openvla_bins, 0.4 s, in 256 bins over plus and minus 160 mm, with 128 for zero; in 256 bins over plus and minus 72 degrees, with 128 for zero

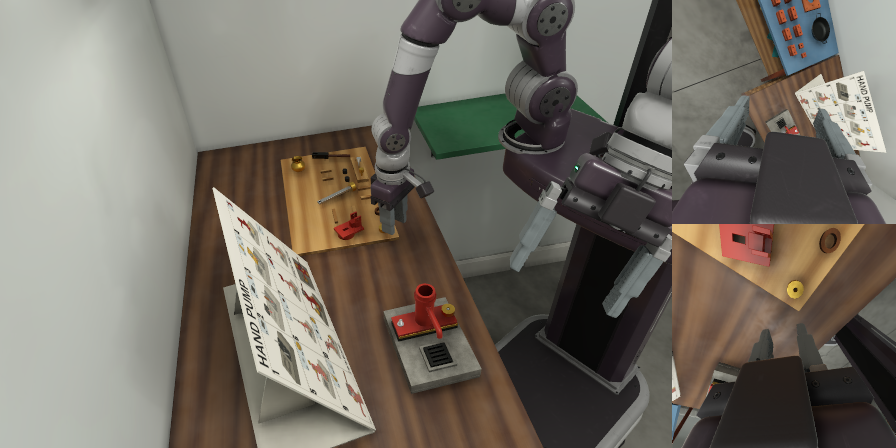R 128 -4 1112, 10 76 65, 61 -56 56, 36. L 242 58 533, -35 86 38, -89 -44 16, 94. Base. Camera 815, -8 -75 -66

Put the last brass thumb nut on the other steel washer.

116 123 167 127 125 126 99 128 128 128 128 128 128 255 128 128 128
